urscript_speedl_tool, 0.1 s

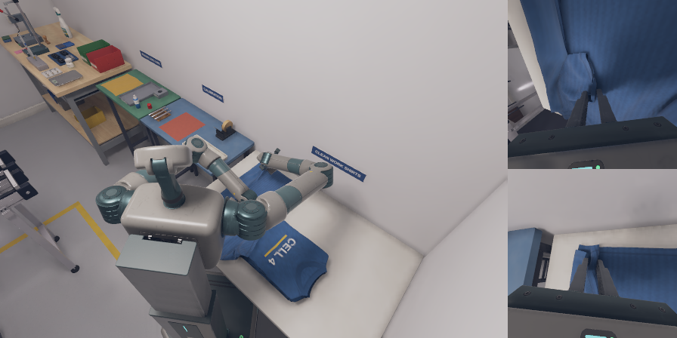R 74 1249 1152, -1 83 56, 63 44 -64, 22. L -145 1242 756, -46 88 7, 75 43 -50, 22. Base. Camera 1276, 0 74 67, 100 0 0

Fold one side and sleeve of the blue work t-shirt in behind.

speedl(in_tool([0.019, 0.043, -0.054, -0.07, 0.03, -0.05]), a=5) # right
rq_move(203) # right
speedl(in_tool([-0.039, 0.049, -0.062, 0.00, 0.00, 0.00]), a=5) # left
rq_move(204) # left
set_base([0.000, 0.000, 0.00])
